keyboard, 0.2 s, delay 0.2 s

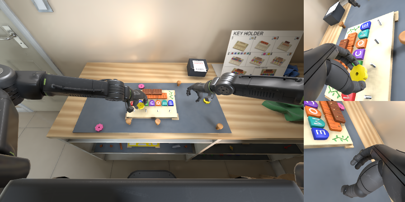R 228 503 390, 0 100 0, -59 0 81, 44, tips 13 11 104, 20 68 105, 6 68 105, -8 34 56, -18 33 50. L -60 499 335, -1 100 0, -74 -1 -67, 32, tips 13 -17 104, 20 -62 105, 5 -62 105, -8 -35 48, -18 -34 43. Base. Head 0 54. Camera 565, 0 81 59, 100 0 0

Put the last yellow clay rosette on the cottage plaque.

R> d28 f3 w3 q6 L> s1 x15
